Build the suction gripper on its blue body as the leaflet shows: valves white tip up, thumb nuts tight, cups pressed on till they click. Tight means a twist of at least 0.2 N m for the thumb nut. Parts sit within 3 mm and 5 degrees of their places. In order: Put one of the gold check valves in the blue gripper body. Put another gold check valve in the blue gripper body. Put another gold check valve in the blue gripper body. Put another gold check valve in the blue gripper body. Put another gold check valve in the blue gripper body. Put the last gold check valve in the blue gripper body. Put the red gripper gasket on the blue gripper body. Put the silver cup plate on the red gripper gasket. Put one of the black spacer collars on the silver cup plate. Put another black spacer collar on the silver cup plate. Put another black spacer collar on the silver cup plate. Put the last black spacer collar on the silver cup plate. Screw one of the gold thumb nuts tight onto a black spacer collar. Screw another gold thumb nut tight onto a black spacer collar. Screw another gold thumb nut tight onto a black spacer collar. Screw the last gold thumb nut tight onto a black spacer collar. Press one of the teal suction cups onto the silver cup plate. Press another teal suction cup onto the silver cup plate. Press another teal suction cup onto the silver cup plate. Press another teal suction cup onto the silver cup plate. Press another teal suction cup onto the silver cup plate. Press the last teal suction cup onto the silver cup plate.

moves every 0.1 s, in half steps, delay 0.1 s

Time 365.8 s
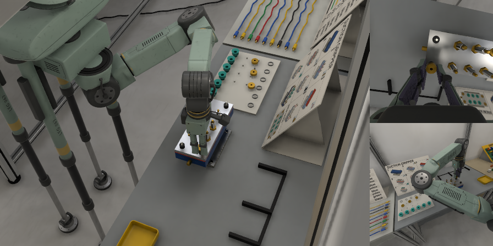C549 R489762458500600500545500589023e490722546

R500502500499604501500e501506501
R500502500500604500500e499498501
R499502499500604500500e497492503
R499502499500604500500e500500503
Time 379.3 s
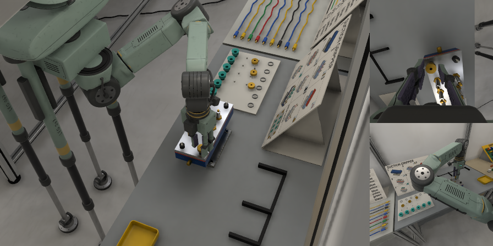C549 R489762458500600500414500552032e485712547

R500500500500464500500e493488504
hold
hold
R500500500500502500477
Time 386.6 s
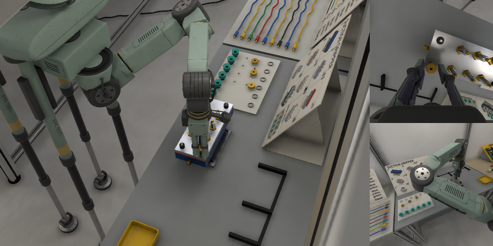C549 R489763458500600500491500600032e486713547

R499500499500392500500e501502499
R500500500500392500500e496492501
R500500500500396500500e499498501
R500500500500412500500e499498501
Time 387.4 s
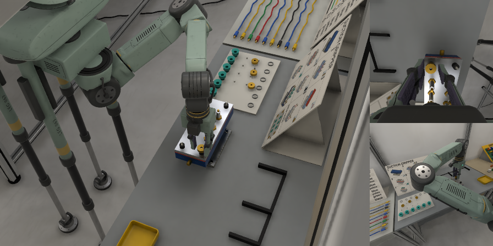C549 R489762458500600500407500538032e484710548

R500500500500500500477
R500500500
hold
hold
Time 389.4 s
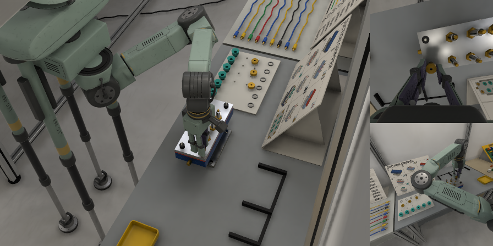C549 R489763458500600500572500569023e490722546

R499500499499612499500e497494503
R499500499500610500500e500498500
R499500499500610500500e501502499
R499500499500610500500e503506497
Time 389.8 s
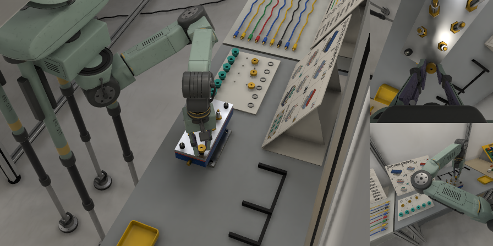C549 R489763458500600500600500494023e490722546

R499500499500608500500e501502499
R499500499500610500500e501502499
R499500499500608500500e497492503
R499500499500608500500e501502499
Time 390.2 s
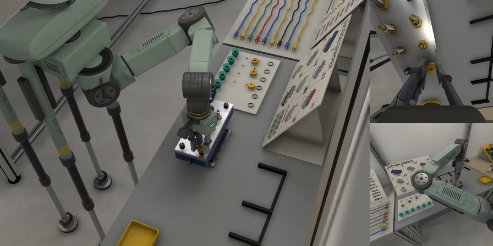C549 R489763457500600500564500423023e490722546

R499500499500610500500e500500500
R497500500500610500500e500500503
R497500500499608499500e497496503
R497500500500610500500e501504501
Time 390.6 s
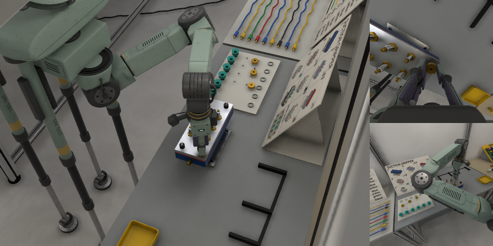C549 R489763457500600500487500401023e490721546

R497500500499608501500e500502503
R497500500499612501500e503508500
R499500501500608500500e501504501
R499500501500604500500
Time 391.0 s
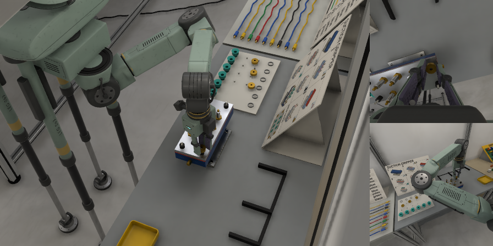C549 R489763457500600500419500441023e490722546

R499500501500588500500e509522495
R499500501500564500514
R499500501500534500509
hold
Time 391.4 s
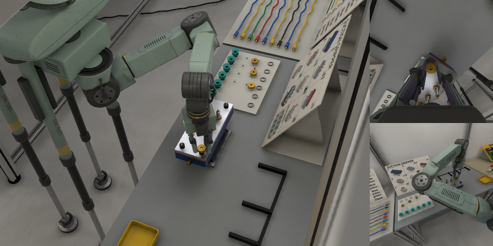C549 R489763458500600500401500486029e492726545

hold
hold
hold
R501500499500474500500
R501500499500446500500
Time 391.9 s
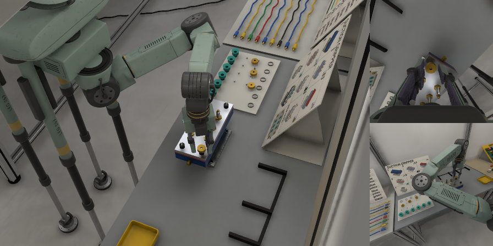C549 R489763457500600500402500480032e491726545

R500500500500418500500
R500500500500402500500
R500500500500394500500e478452509
R500500500499394501500
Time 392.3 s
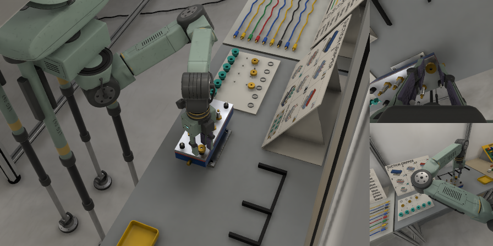C549 R489763457500600500438500422032e488717546

R500498500499396501500e484470506
R500500500500392500500e491484502
R501500499500392500500e501502499
R501500499500394500500e501502499
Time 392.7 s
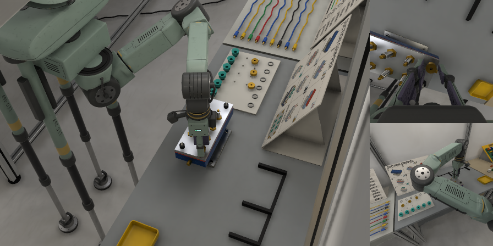C549 R489763457500600500512500401032e486713547

R500500500500392500500e501502501
R501500501500394500500e501504501
R501500501499394501500e499500501
R500500500499394501500e499500501
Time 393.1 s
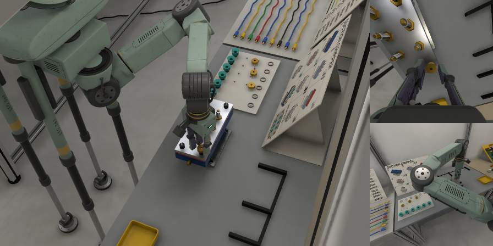C549 R489763457500600499579500439032e486714547

R500500500500392500500e497494500
R500500500501392501500e503504497
R500500500501392501500e501502501
R500500500500394500500e501502501
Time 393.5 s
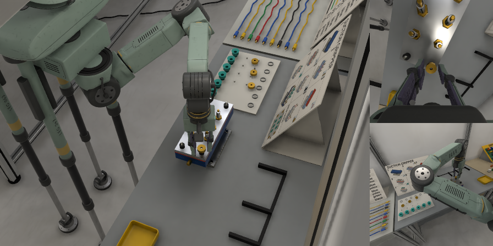C549 R489763457499600500599501514032e486714547

R499500501500392500500e501504501
R499500501500394500500e499498501
R501500501500394500500e497496500
R500500500500394500500e497494500
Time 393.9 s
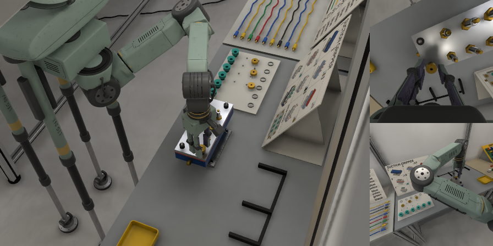C549 R489763458500600500558500582032e486713548

R500500500500394500500e501504499
R500500500501394501500e501502499
R499500499501396501500e501502499
R497500500500396500500e501502499
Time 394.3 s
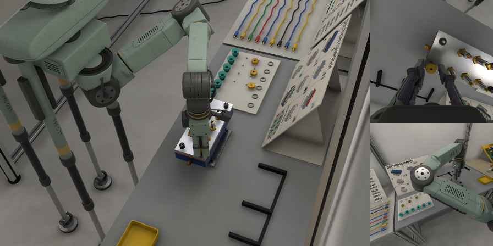C549 R489763458500600500483500599032e486713547

R499500501500414500500e504508502
R501500501500440500500
R501500499500466500500
hold
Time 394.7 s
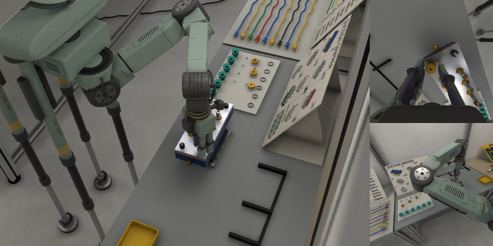C549 R489763458500600500439500579032e485713548

hold
R500500500500500500477
hold
hold
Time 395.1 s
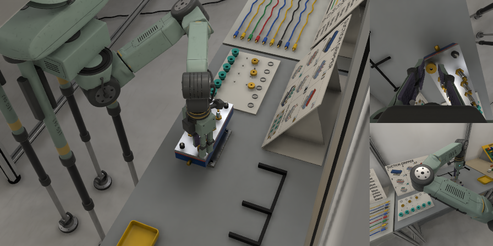C549 R489763458500600500438500579025e485713547

hold
hold
hold
hold
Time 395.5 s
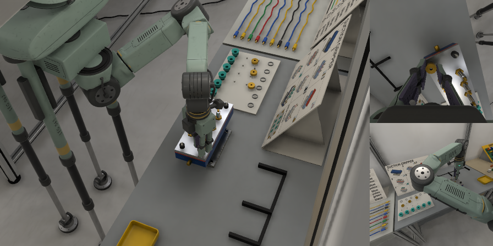C549 R489763458500600500438500579023e485713548

hold
R500500500500526500500
R500500500500554500500
R500500500500578500500e520544495
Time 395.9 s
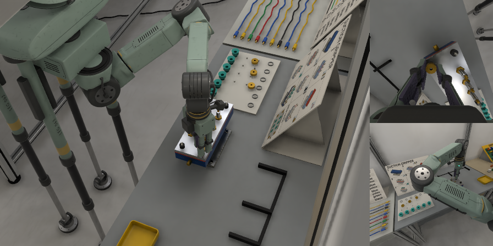C549 R489763458500600500454500589023e487715547

R500500500500596500500
R500500500500602500500e513528493
R500500500500604500500e506512497
R500500500500604500500e500500500
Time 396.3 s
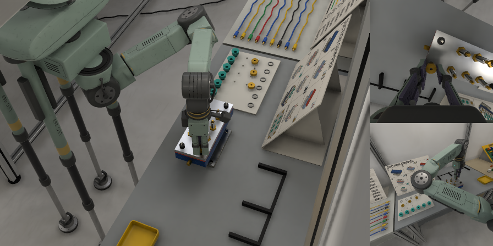C549 R489763458500600500526500597023e490722546

R500500500500606500500e500500500
R500500500500606500500e500500500
R500500500500606500500e501504499
R499500499500604500500e500500500
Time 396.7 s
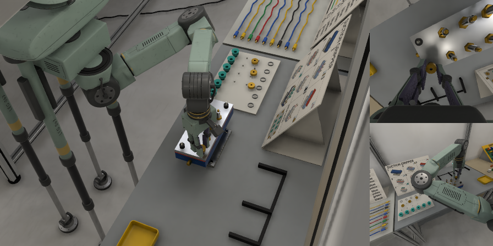C549 R489763458500600500587500550023e490722546

R499500499500604500500e501502499
R499500499500604500500e500498500
R499500499500604500500e501502499
R499500499500604500500e500500500
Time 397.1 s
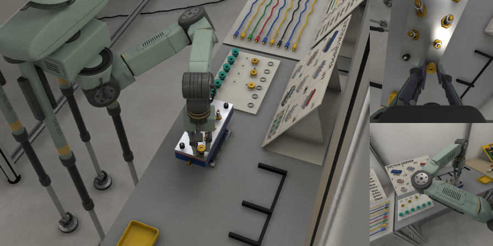C549 R489763458500600500597500475023e490722546

R499500499499606501500e500502500
R499500499499604501500e497494503
R500500500500606500500e501502499
R501500501499606499500e499498501
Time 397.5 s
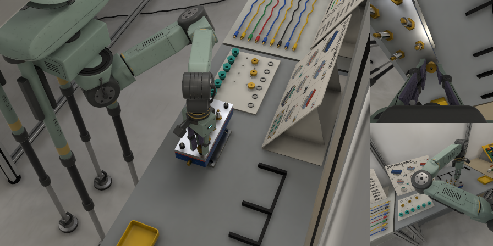C549 R489763457499600500552500414023e490722546

R501500499499608499500e501504499
R501500499499606499500e500500500
R497500500500606500500e503506497
R499500501500606500500e499496501
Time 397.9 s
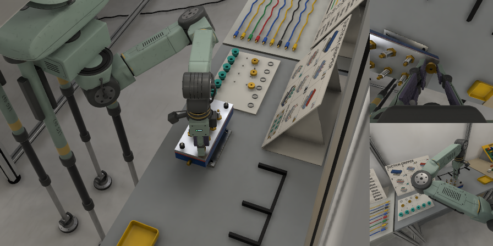C549 R489763457500600499475499403024e490722546

R500500500500604500500e501504499
R500500497499606499500e500500500
R497500500500604500500e503506497
R500500500500584500500
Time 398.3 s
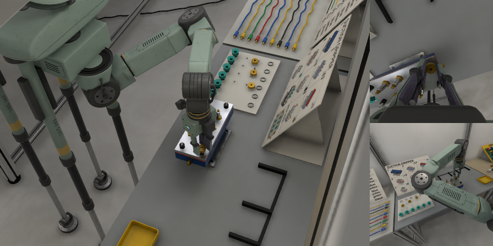C549 R489763458500600500415500447024e490722546

R500500500500562500500
R500500497499534499500
hold
R499500499500506500500
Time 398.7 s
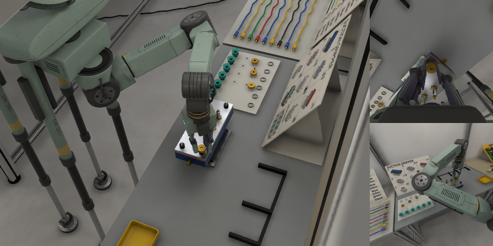C549 R489763458500600500404500472024e491726545

hold
hold
R499500499499502501515
R499500499499502501512
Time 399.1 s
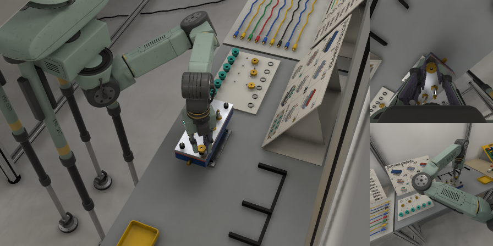C549 R489763458500600500404500473024e491726545

hold
hold
hold
hold
